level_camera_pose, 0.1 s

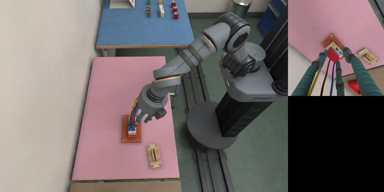R -19 722 363, -31 95 0, 95 31 3, 55. Base. Camera 811, 0 83 56, 100 0 0
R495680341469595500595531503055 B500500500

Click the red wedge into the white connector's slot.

R495682340465594498594535503017
